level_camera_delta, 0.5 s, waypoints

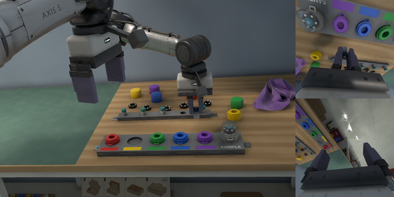R -110 208 554, 0 100 0, -41 0 -91, 94. L 96 408 816, 0 100 0, -99 0 14, 16. Base. Camera 500, -5 41 91, 99 11 0

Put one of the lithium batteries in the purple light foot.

R500500500 L513511444500500500496 B500500500
